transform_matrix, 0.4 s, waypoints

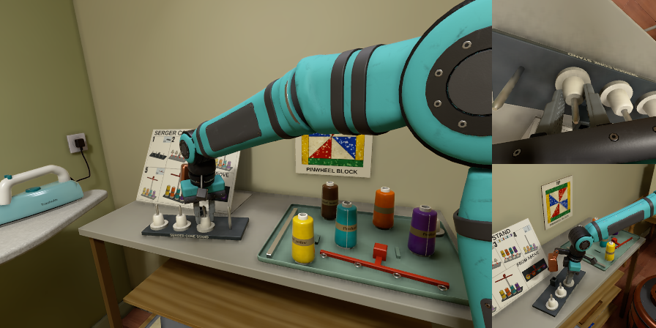R 624 466 48, 20 9 -98, -42 91 0, 28. Camera -54 282 379, 96 8 -25, 7 -100 -6
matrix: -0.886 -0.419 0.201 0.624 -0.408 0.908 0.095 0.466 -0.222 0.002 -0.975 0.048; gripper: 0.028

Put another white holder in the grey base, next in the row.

matrix: -0.886 -0.418 0.200 0.624 -0.408 0.908 0.095 0.466 -0.222 0.002 -0.975 0.048; gripper: 0.046
